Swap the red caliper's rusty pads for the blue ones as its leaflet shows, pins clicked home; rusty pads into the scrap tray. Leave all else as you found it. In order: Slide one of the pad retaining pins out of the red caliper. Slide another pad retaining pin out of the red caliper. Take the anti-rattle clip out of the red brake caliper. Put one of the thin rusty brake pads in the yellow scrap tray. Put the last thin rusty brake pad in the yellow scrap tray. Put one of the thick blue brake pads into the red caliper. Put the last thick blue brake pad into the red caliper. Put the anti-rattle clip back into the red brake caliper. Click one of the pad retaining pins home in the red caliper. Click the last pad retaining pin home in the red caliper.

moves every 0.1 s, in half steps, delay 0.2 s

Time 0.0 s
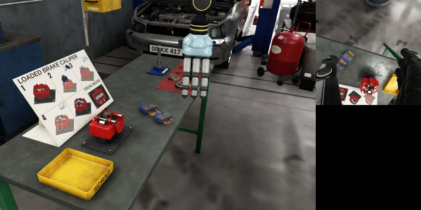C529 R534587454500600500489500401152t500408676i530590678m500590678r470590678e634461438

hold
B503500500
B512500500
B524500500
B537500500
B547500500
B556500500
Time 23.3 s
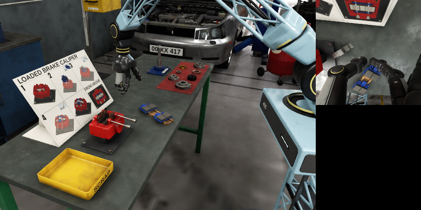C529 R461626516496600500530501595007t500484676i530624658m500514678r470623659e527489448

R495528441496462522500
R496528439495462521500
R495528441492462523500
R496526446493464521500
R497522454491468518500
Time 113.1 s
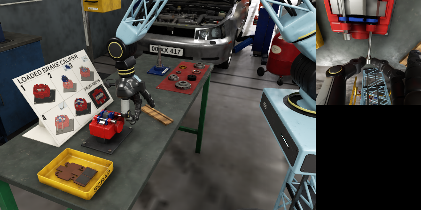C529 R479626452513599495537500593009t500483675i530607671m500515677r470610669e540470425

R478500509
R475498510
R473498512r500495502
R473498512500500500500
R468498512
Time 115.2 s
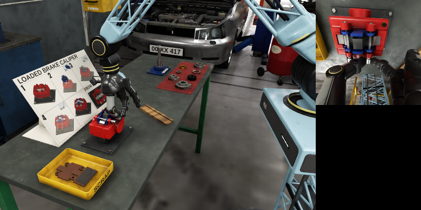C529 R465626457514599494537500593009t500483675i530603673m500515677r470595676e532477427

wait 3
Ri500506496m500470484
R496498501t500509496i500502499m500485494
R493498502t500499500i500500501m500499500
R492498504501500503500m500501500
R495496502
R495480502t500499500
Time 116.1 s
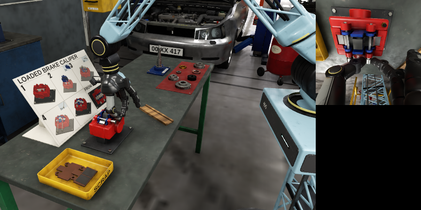C529 R465625458514599495537500593012t500481675i530604673m500517678r470595676e532478427

R495460502t500498500i500503498m500501500r500504498
R497434501t500496500m500504500
R501418498t500496500i500509494r500514492
R500406500t500496500i500515489r500520488
R500404500i500511492m500502500r500519488
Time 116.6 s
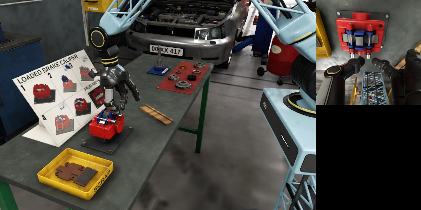C529 R464614458513599495537500593019t500478675i530605672m500520678r470601673e538472426

R499406502i500513489r500514490
R500410500i500511491r500508493
R500428500i500510491r500505496
R500448500r500503497
R500474500
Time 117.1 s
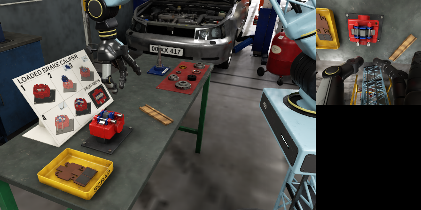C529 R464593458512599495537500593023t500476675i530618663m500522678r470622659e546465424

Rr500501499
R500500500i500505496
hold
hold
Ri500504496
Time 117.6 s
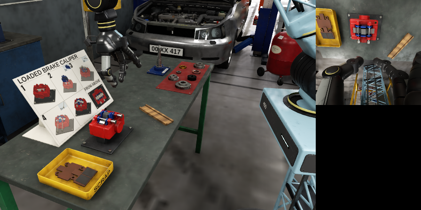C529 R464588458513599495537500593023t500476675i530620661m500522678r470625656e549463424

hold
hold
Ri500504496
Ri500503497
hold
hold
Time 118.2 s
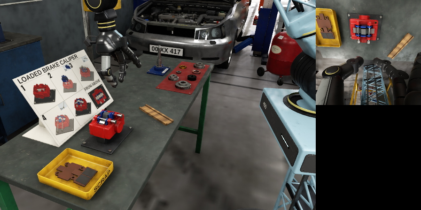C529 R464588458513599495537500593023t500476675i530621660m500522678r470625656e549463424

hold
Ri500503497
hold
hold
Ri500503497
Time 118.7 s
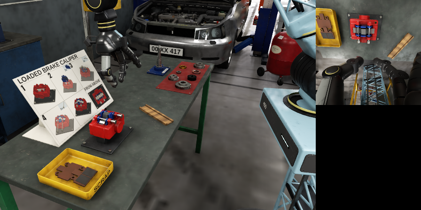C529 R464588458513599495537500593023t500476675i530620661m500522678r470625656e549463424

hold
Ri500503497
Ri500503497
Ri500503497
hold
Ri500505496
Ri500506495
Ri500505496
Ri500505496
Ri500505496
Ri500505496
hold
hold
Ri500502498
done
